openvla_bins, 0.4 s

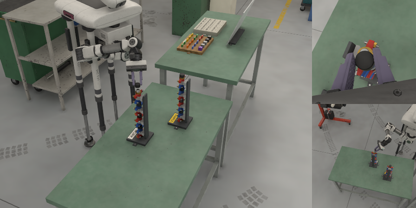R -101 -113 1861, 7 98 -16, -100 6 -5, 29. Base. Camera 1354, -2 -82 -58

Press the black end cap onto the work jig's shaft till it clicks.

130 137 118 128 128 128 1 128 128 128
